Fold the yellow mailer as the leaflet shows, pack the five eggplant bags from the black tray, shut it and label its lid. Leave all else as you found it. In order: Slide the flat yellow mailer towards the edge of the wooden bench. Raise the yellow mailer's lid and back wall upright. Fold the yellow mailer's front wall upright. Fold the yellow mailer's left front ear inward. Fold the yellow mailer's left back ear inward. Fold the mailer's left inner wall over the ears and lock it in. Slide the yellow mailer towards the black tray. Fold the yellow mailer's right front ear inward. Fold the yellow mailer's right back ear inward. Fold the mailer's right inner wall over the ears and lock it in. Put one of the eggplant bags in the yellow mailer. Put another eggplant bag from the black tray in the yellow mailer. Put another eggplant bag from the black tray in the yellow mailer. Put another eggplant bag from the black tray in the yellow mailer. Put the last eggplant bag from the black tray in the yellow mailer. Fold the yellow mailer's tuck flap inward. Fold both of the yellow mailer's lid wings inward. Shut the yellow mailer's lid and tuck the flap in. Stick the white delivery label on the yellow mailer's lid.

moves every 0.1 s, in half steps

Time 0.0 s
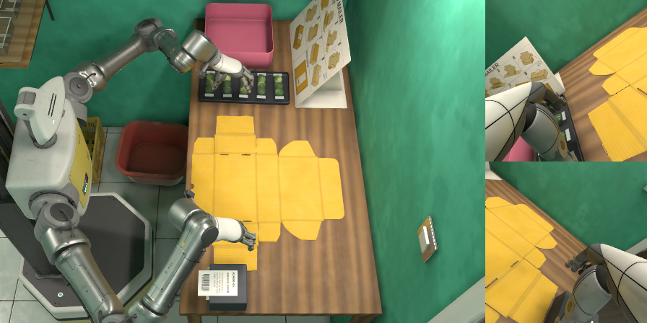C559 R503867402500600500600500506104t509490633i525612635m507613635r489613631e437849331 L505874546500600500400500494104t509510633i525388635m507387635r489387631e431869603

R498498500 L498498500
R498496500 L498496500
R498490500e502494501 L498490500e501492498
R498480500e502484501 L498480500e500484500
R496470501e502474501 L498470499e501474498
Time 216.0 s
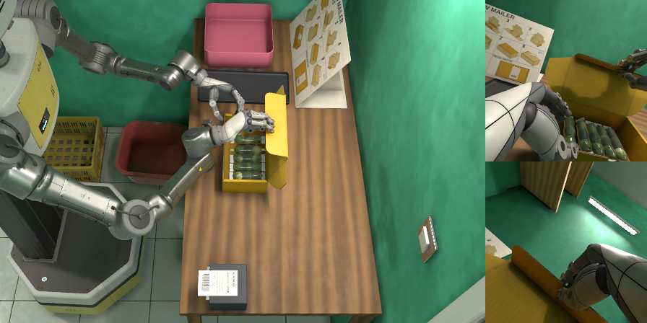C559 R533849492593537507535408517000t517544633i525559636m506557634r488553631e435848408 L503879521526559423405502469045t514480634i525418635m507419635r489418631e384874578

R448474499499500519500
R446480499500500516500
R446484499500500515500
R456490499499500513500
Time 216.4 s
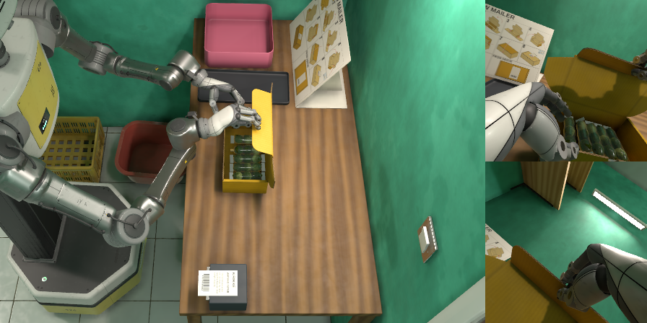C559 R522845492588547507546413517000t517544633i525559636m506557634r488553631e431851403 L503879521526559423405502469045t514480634i525418635m507419635r489418631e384874578

R477494500
Lr497497501
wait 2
Rt503510497i498491497m500499500r500499500
R498498499t500499500i500499500m500499500r500499500
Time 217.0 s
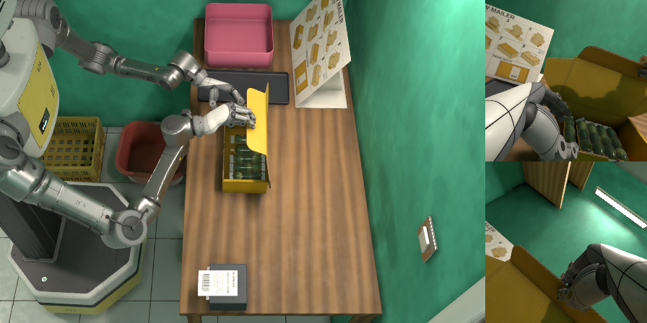C559 R519845492586550507548414518000t517544633i525559636m506557634r488553632e430852403 L503879521526559423405502469045t514480634i525418635m507419635r489418631e384874578

R497498497500502500500i500501500m500501500r500501500
R491496498 L499508502
R465482501500500500500t500500499i500501500m500502500r500502500 L499504504
R438466499i500501500m500502500r500502500e488506486 L500498506
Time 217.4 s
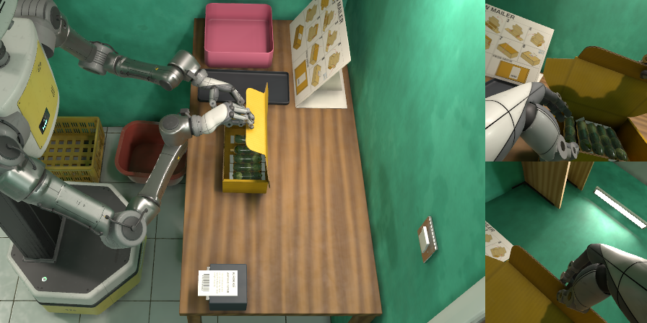C559 R516844492586550506549414517002t517541634i525561637m506558634r488555632e429853403 L503879521526559423405502469045t514480634i525418635m507419635r489418631e384874578

R429464489505500503500t499496500i500505499m500505500r500505500e482510480 L500492508
R438476475512500505500t498491500i500510499m500509500r500508499e475516473 L500486508499502502500
R456498449523500509500t498488501i500511499m500512501r500513500e460522457 L500484506
R473514426532500511500t498487500i500511499m500513501r500516500e450522441 L499482504r501500500
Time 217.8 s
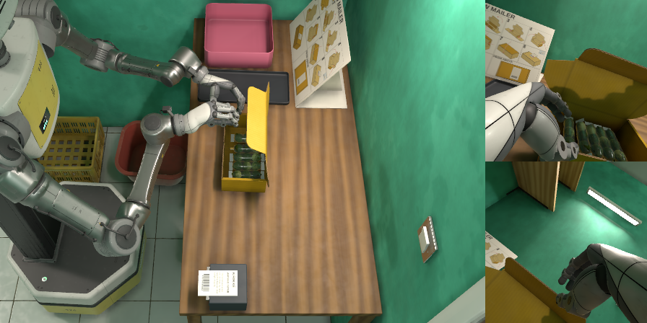C559 R504839487584553511552415511018t516534634i525569636m507567634r488563631e424856397 L504877523524559423405500470045t514480634i525418635m507419635r486415632e385872580

R482524414536500511500t498488501i500510500m500513501r500511500e442522432 L499482504r502502499
R484526413536500513500t498489500i500510500m500511500r500514500e438518435 L501484506r503502499
R488526420536500513500t499493500e440514441 L505484511498500499500
R492526430536500513500m500503500 L508486515495500497500r501501500
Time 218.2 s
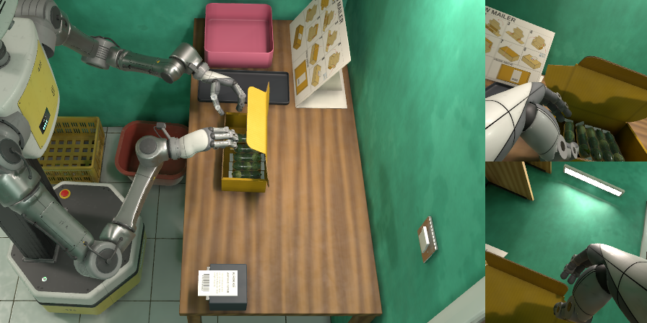C559 R501844470578557525560421490044t514521634i525581635m507581635r488580631e412860383 L504874524524558422405500470045t514480634i525418635m507419635r489417631e386871582

R498526436536500513500 L511488520493500498500
R502524444536500513500 L515488525491500498500
R506522449536500513500e460506473 L518488529489498497500
R507522455536500513500e465506478 L520490530486496495500
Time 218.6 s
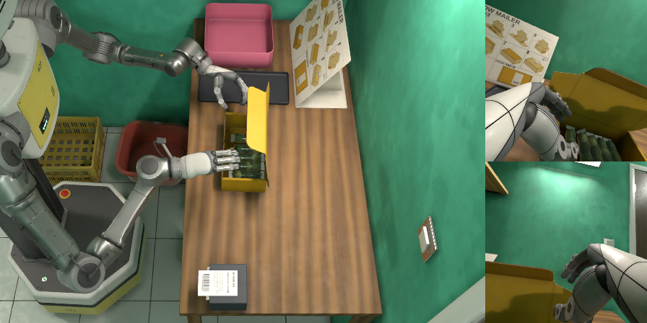C559 R502849460573556539567431473046t514520634i525582635m507582635r488582631e402862375 L507872528525554420405500470045t514480634i525418635m507419635r489418631e387869585

R510524458536500513500 L520490530486496495500
R513524462536498513500 L518490529488498495500
R513522464536498513500 L518488530489498497500
R516524465534500514500 L520488530489498497500
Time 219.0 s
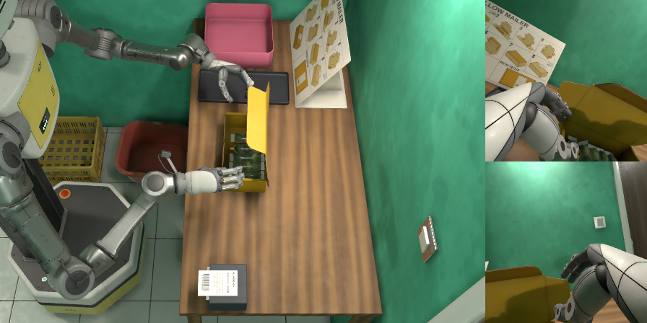C559 R505855452566551556575450457046t514520634i525582635m507582635r488582631e395864373 L512869535529545415405500468045t514480634i525418635m507419635r489418631e388867588

R516522467534500514500e484508500 L520490530486496495500
R517522469536500513500e486506502 L520490530486496495500
R517522469536500513500e486506503 L520490530489496497500
R517524471534500514500e489508505 L520488528489498497500
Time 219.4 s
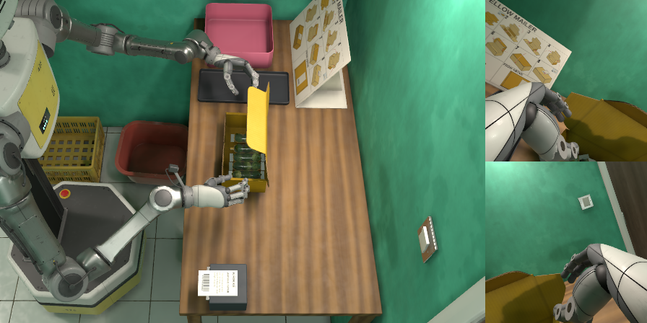C559 R509859446560542568580471447046t514520634i525582635m507582635r488582631e391865372 L516867542532536412406500466045t514480634i525418635m507419635r489418631e390864591

R519522470534498514500e494504501 L518490529489498497500
R521520470534496512500e501500498 L520490530489498497500
R526518471530494511500 L520490530491498496500
R532516471525490510500 L521492528493498498500
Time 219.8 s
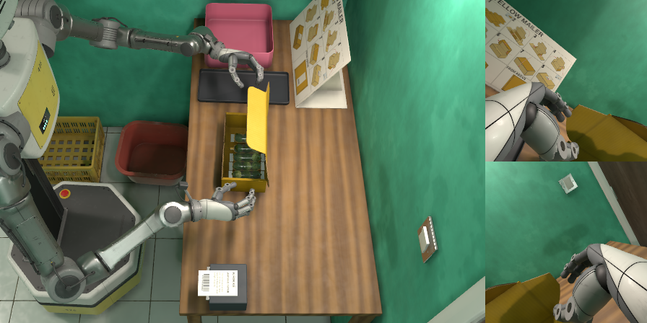C559 R513864441554530578583492445046t514520634i525582635m507582635r488582631e391865372 L521865548534528410406500465045t514480634i525418635m507419635r489418631e392861595

R547506474517480508500 L521492528496498499500
R555500474508474506500 L521494526
R540494479502482501500 L512496515
L503498505
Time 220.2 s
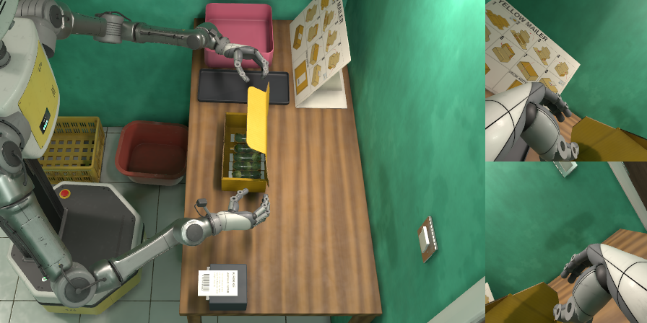C559 R523864436541525587590500457046t514520634i525582635m507582635r488582631e400856365 L525864553534526410407499464045t514480634i525418635m507419635r489418631e395857598

hold
R496496499498500500500
hold
hold
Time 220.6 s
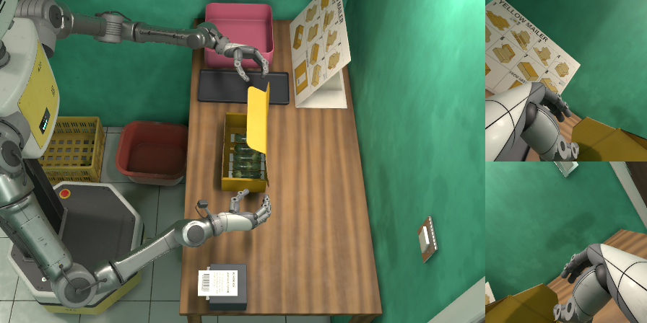C559 R523864436541526588591500458046t514520634i525582635m507582635r488582631e401855364 L525864553534526410407500464045t514480634i525418635m507419635r489418631e395857598

hold
L498498499500500498500
R496498501 Le506482515
Le511452545
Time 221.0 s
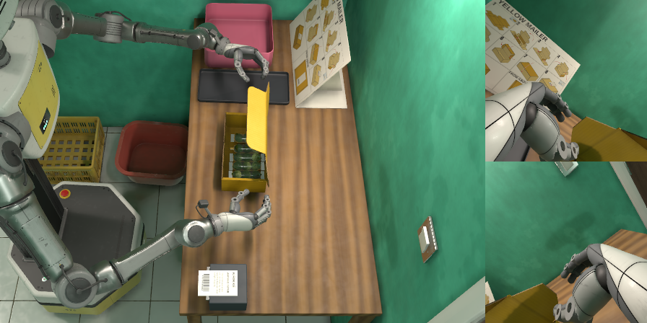C559 R523864436541526587591500458046t514520634i525582635m507582635r488582631e401855364 L525865553534526410407500464045t514480634i525418635m507419635r489418631e395856599

Le519430559
Le523428556
Le523438542
Le520452528
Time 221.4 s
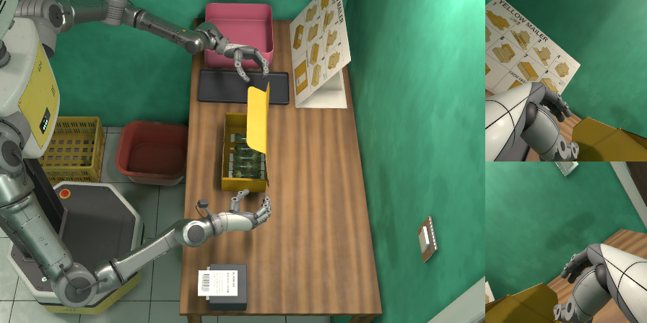C559 R523864436541526587591500458046t514520634i525582635m507582635r488582631e401855365 L525865553535526410407500464045t514480634i525418635m507419635r489418631e398843610

L498496499e517464518
Le515478509
hold
hold
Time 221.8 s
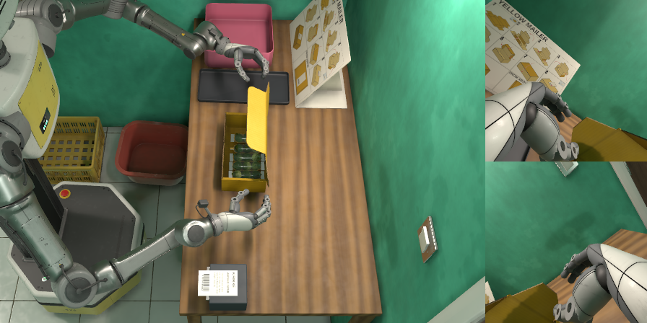C559 R523864436541526587591500458046t514520634i525582635m507582635r488582631e401855365 L525864553535526410407500464045t514480634i525418635m507419635r489418631e400838613

hold
R532494521500498500500 L535494483500502500500e554482484
R561492546500494500500 L567490462500506500500e589472469
R560492575500494500500 L563490432500508500500
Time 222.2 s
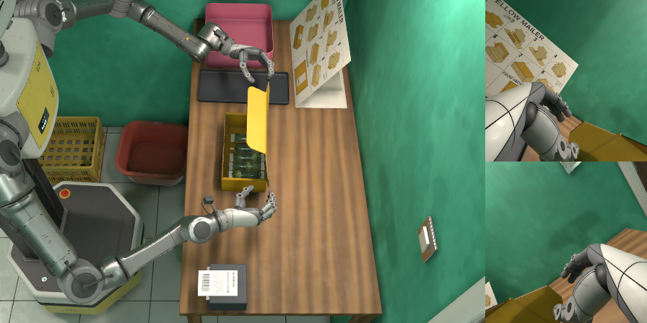C559 R529863441539526588591500459046t514520634i525582635m507582635r488582631e408854368 L532863550533526409406500466045t514480634i525418635m507419635r489418631e408835610

R535498590500494500500 L531498410500506502500
R513494592 L504494402500504500500
R506492579 L494492411
R507494566e527506551 L497496424
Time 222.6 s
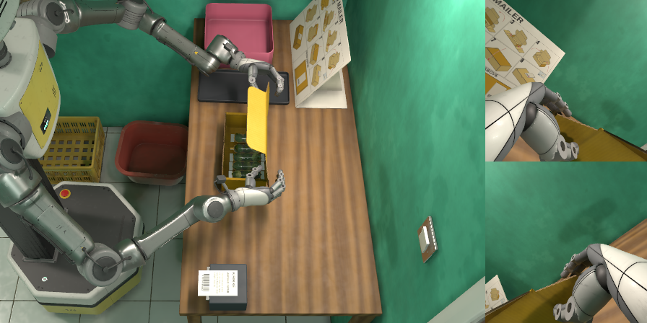C559 R534863459537526589593500462046t514520634i525582635m507582635r488582631e416856381 L536863532530526408405500469045t514480634i525418635m507419635r489418631e415842601

R508498556500502500500 L502498435500498500500
R505500542500514500500 L502498450502486500500
R495500530500528500500 L493498465500474500500
R486496516500538500500 L485496483500464498500
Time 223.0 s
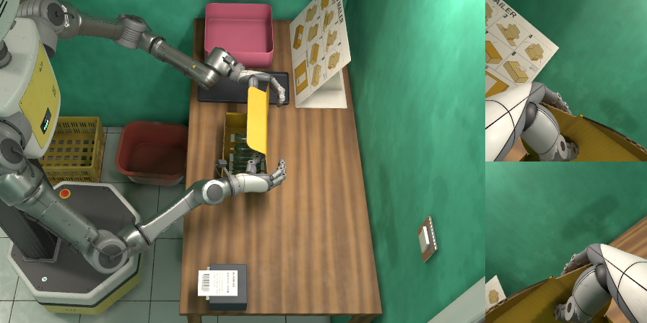C559 R536863468542526587590500456046t514520634i525582635m507582635r488582631e415861392 L538863522535527410407500464045t514480634i525418635m507419635r489418631e412855589

R482494511500540500500 L483496490500460498500
R485496514502540500500e466546610 L484498486500458498500e454588359
R488498519501542498500r501500500e469536615 L486500479500458500500e460570349
R488500519500542498500 L486500479500456500500e467552356
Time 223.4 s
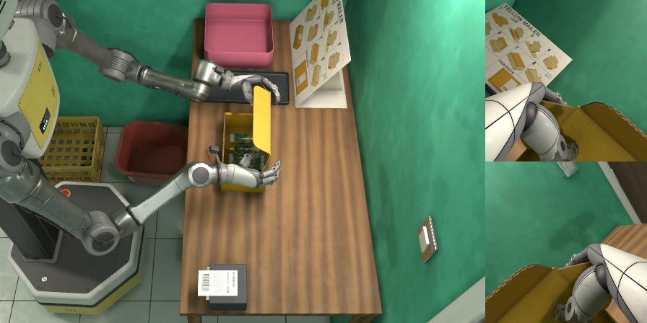C559 R534863468567526570572501431046t513519634i525582635m507582635r488582631e407871411 L535863522560526425422500437045t514480634i525418635m507419635r489418631e403873564

R486498526498542500500 L485498475500458500500e475534368
R489500538500538500500e500498591 L484500463500462498500e482522381
R493498545500532500500e514488564 L486500454500468498500e487510394
R496498534500518500500r500497500e517488535 L493500463500480498500e495504431
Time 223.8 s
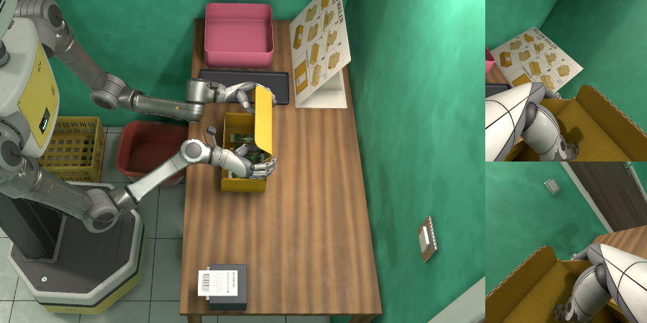C559 R532863473582526550552500415048t513520634i525585635m507582635r489588632e405872428 L533863517578527444441500419047t514480634i525415635m507418635r489412632e398878541

Ri499496500 Lr500507499e502500467
Ri499492500r499489499 Li499508500r500511499
Ri499490500m500498500r499487498 Li499510500r500512499
R500498515502498500500i499488500r499485498 Li499511499r500514498
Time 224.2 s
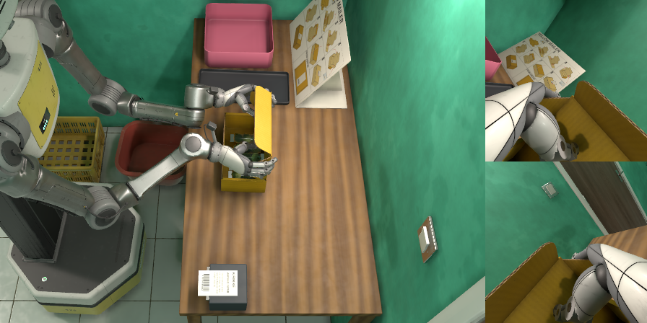C559 R532863474584526547549500413050t513519634i525589635m507583635r489590632e406872429 L533863516580526447445500417049t514480634i525412636m507417635r489410632e398878538

Ri499487499r500484498 Li499512499r500515498
Ri499486499m500498500r500483498 Li499513499m499502500r500516498
R498498509500496500500i500486499m500498500r500482497 L497498488i499513499r500517497
R493500479500490500500i500486499r500481497 L496498517498510500500i499514499r500518497e508496564
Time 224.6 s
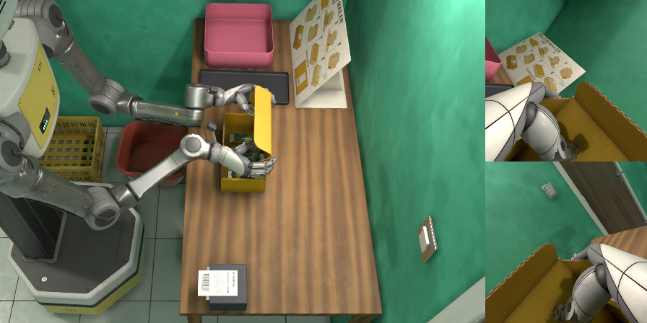C559 R532863473584526548549499413047t513519634i525583635m507581635r489586632e406872429 L533863517580526446444500417046t514480634i525416635m506419635r488413631e398878538

R482500447502484500500i500486499r500482497 L492500551498516500500r500518497e504490614
R469500427502484500500i499491499m500501500 L480502575500516500500r500514497e488490616
R456502423500488500500i500504501 L465502581500514500500i501496501m501499500r500504499e470492601
R442502428500492500500i500509501r500508502 L451502574i501492501r500492502e458496585
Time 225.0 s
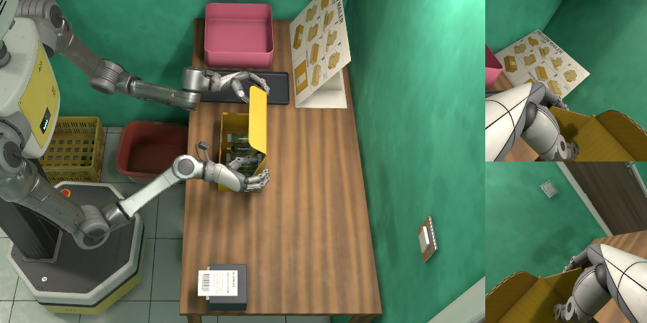C559 R525864460579526556558500419042t514520634i525574635m507581635r489570629e399875415 L528864531574526438436500423042t514480634i524425635m506419635r488430629e394877559

R438504433r500512502 L446502572i501492501r500488503e450496571
R443504432500502500500i500505500r500511502 L450502572
R457502426500504500500 L465500575500498500500r500495501
R490500428502504500500 L499500570500496500500
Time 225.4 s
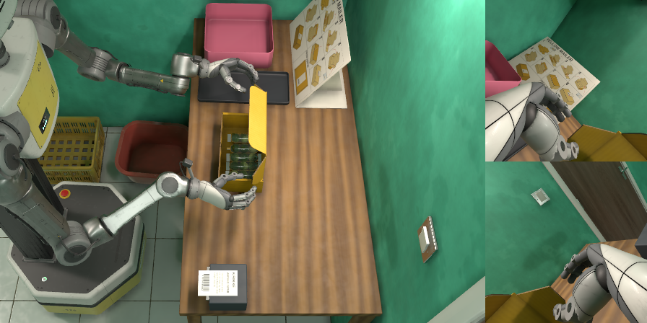C559 R515864445579526556558500418046t514520634i525581635m507582635r489582631e388878404 L519864546574526438436500423045t514480634i525419635m507418635r488418631e383876572

R524496434500506500500 L532496560500494500500
R557494457500506500500 L562494534500494500500e557484504
R569492480500506500500 L572492508500494500500
R548494496 L548492496
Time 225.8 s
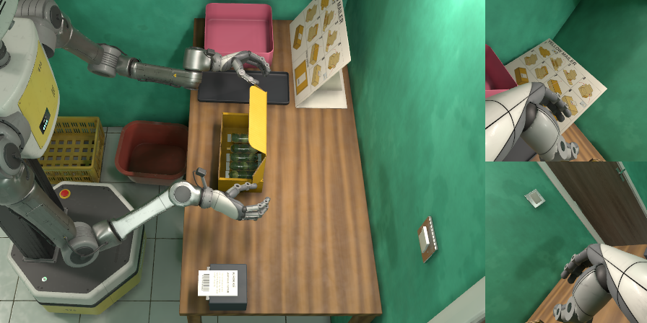C559 R528863438581526553555500416046t514520634i525581635m507582635r489582631e394876402 L532864552577526441439500421045t514480634i525419635m507418635r488418631e392873574

hold
hold
hold
hold
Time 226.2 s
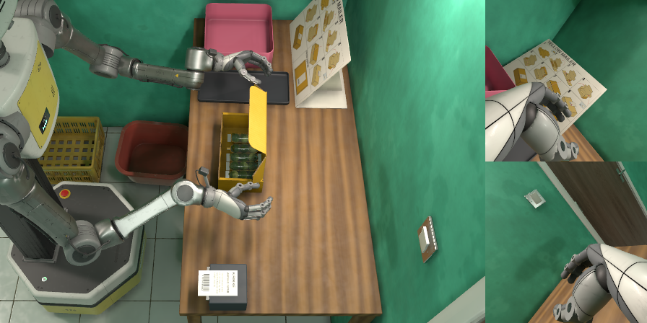C559 R528863438581526552554500416046t514520634i525581635m507582635r489582631e396875403 L532863552577526442440500420045t514480634i525419635m507418635r488418631e394873573

hold
R502500500 L502500500
R500500500 L501500498
hold
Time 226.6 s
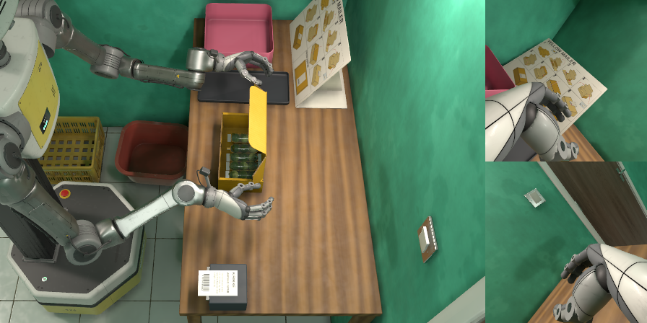C559 R528863438581526552554500416046t514520634i525581635m507582635r489582631e396875403 L533864552577526442440500420045t514480634i525419635m507418635r488418631e394873573

R498498499 L500498498
hold
hold
R497496519 L495494479
R496494540 L489492457
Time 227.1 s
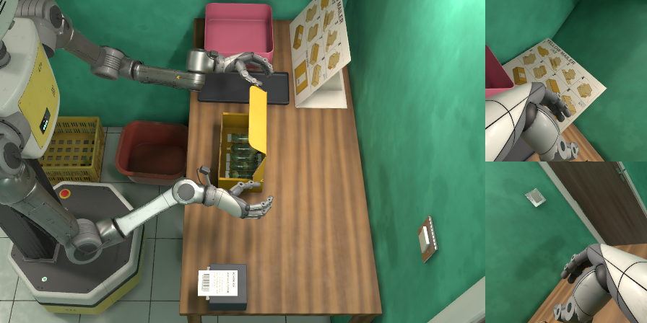C559 R528863441581526553554500416046t514520634i525581635m507582635r489582631e396876404 L533863550577526441439500420045t514480634i525419635m507418635r488418631e395873572

R490494550e507500527 L481494449502500501500
R483494548499498502500e508496508 L477496452503502503500
R484494541496490507500e514492488 L480494454505508505500t500501501
R490496535492484510500e521488476 L485496458508514508500
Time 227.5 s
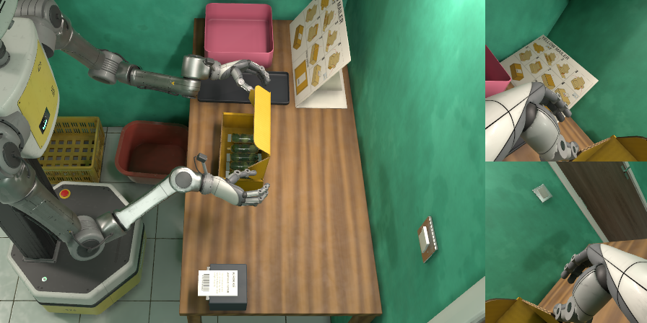C559 R526863449579528554556500417045t514520634i525581635m507582635r489582631e397875406 L529863541575529440438500422044t514479634i525419635m507418635r488418631e394875568

R499498529489476513500e530478455 L494496468511524512500t500502501
R504496524487468516500 L502494475514532513500
R506494517485464514500 L505494480516536513500
R507494513485464512500t500497501 L506494482518536512500t499503500e554416598
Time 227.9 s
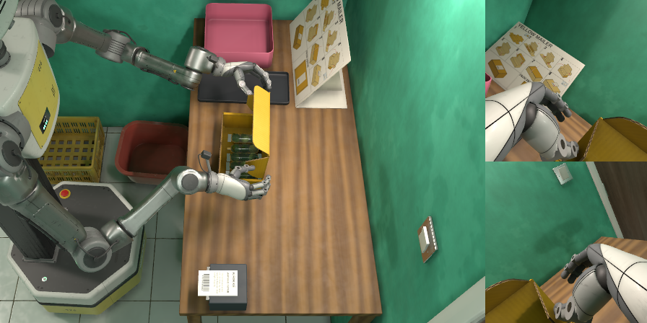C559 R526863455561542567574499433043t514522634i525581635m507582635r489582631e404869395 L529863535557542429422501438044t514478634i525419635m507418635r488418631e400865584

R509494510483466513500 L506494484519534510500e556408589
R511494512483466513500 L509494485521534509500t499504500e559400576
R511494512483466513500t499497501 L509494487521536509500e561396563
R511494512482466511500 L509492485519536510500t499504500
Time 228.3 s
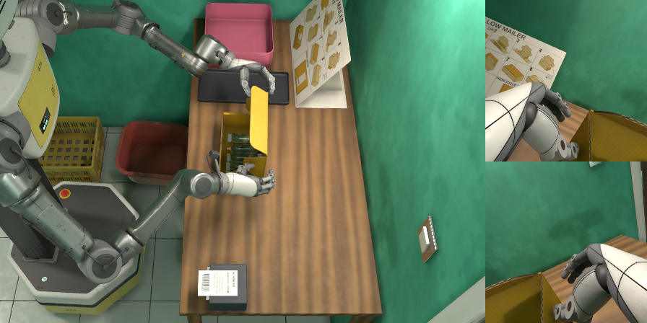C559 R527863458543553573587498450046t513520634i525581635m507582635r489582631e415857382 L530863532538554425410502456045t514480634i525419635m507418635r488418631e410846601

R511494512482466511500t500498500 L508492483519534510500
R510494516484470510500 L508492482517530508500
R509494527489480507500 L505494472512520505500
R505494538495490503500 L502494460507510504500t500501500
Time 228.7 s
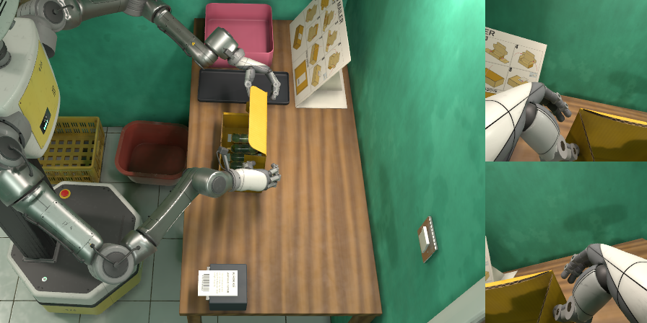C559 R529863463524564573595500470047t513519634i525581635m507582635r489582631e425843375 L532863527518564425403500477047t513482634i525419635m507418635r488418631e421828606

R506496548e531490531 L501496448502504501500
R508496548e528496538 L501496448
R505498530500500500500t500501500e518502529 L501500465
R501498512t500501499 Lt500499500
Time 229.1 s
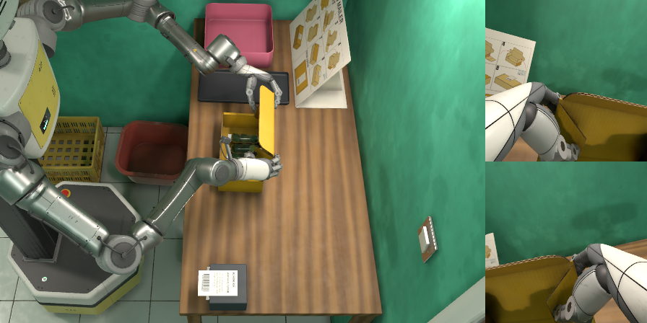C559 R530862471522564573596500471047t513518634i525581635m507582635r489582631e429842381 L532863519517564425403500478048t513482634i525419635m507418635r488418631e425830602

hold
Rt500501499 Lt500498500
Rt500501500
hold
